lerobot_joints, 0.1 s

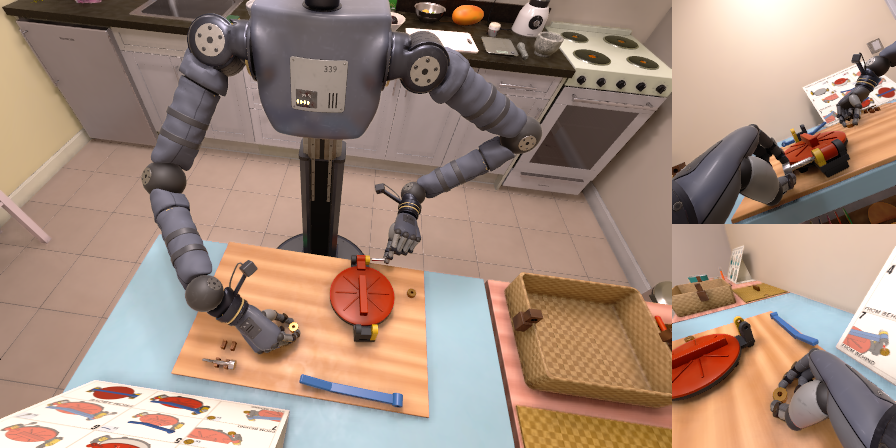R joints 36 26 -53 74 89 -49 -8, 521 -23 22, -38 52 -77, 81 59 0, 8, tips 16 30 124, 16 62 125, 7 44 67, -10 41 59, -22 41 53. L joints 5 66 -87 118 -89 -68 142, 320 209 45, 67 -33 -66, -71 -1 -71, 4, tips 16 -34 123, 16 -61 125, 7 -45 63, -10 -43 56, -22 -41 51. Torso joints 815. Camera 811 55 770, -64 1 -77, -5 100 5
{"right_j1.pos": 36.1, "right_j2.pos": 26.3, "right_j3.pos": -52.8, "right_j4.pos": 73.9, "right_j5.pos": 88.5, "right_j6.pos": -48.5, "right_j7.pos": -7.8, "right_grip.pos": 9, "right_thumb_x.pos": 15.8, "right_thumb_y.pos": 29.6, "right_thumb_z.pos": 124.3, "right_index_x.pos": 15.8, "right_index_y.pos": 62.2, "right_index_z.pos": 125.1, "right_middle_x.pos": 6.5, "right_middle_y.pos": 43.6, "right_middle_z.pos": 66.7, "right_ring_x.pos": -10.3, "right_ring_y.pos": 41.2, "right_ring_z.pos": 59.1, "right_little_x.pos": -21.5, "right_little_y.pos": 40.7, "right_little_z.pos": 53.3, "left_j1.pos": 5.5, "left_j2.pos": 65.8, "left_j3.pos": -87.1, "left_j4.pos": 117.5, "left_j5.pos": -89.2, "left_j6.pos": -68.4, "left_j7.pos": 142.4, "left_grip.pos": 4, "left_thumb_x.pos": 16.0, "left_thumb_y.pos": -33.6, "left_thumb_z.pos": 123.4, "left_index_x.pos": 15.8, "left_index_y.pos": -61.1, "left_index_z.pos": 124.7, "left_middle_x.pos": 6.8, "left_middle_y.pos": -44.5, "left_middle_z.pos": 63.1, "left_ring_x.pos": -9.8, "left_ring_y.pos": -42.7, "left_ring_z.pos": 56.1, "left_little_x.pos": -21.9, "left_little_y.pos": -41.4, "left_little_z.pos": 50.7, "t1.pos": 815.0}

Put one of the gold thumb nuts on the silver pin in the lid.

{"right_j1.pos": 36.0, "right_j2.pos": 26.3, "right_j3.pos": -52.7, "right_j4.pos": 73.9, "right_j5.pos": 88.6, "right_j6.pos": -48.5, "right_j7.pos": -7.9, "right_grip.pos": 0, "right_thumb_x.pos": 15.7, "right_thumb_y.pos": 35.5, "right_thumb_z.pos": 122.8, "right_index_x.pos": 16.5, "right_index_y.pos": 56.9, "right_index_z.pos": 123.9, "right_middle_x.pos": 6.4, "right_middle_y.pos": 43.6, "right_middle_z.pos": 67.1, "right_ring_x.pos": -10.5, "right_ring_y.pos": 41.4, "right_ring_z.pos": 59.0, "right_little_x.pos": -20.8, "right_little_y.pos": 39.9, "right_little_z.pos": 53.9, "left_j1.pos": 5.5, "left_j2.pos": 64.1, "left_j3.pos": -87.0, "left_j4.pos": 117.3, "left_j5.pos": -89.2, "left_j6.pos": -68.1, "left_j7.pos": 141.6, "left_grip.pos": 0, "left_thumb_x.pos": 21.3, "left_thumb_y.pos": -69.7, "left_thumb_z.pos": 104.4, "left_index_x.pos": 23.3, "left_index_y.pos": -24.4, "left_index_z.pos": 104.0, "left_middle_x.pos": 6.8, "left_middle_y.pos": -44.6, "left_middle_z.pos": 63.2, "left_ring_x.pos": -10.0, "left_ring_y.pos": -42.5, "left_ring_z.pos": 56.0, "left_little_x.pos": -21.3, "left_little_y.pos": -41.0, "left_little_z.pos": 50.9, "t1.pos": 815.0}
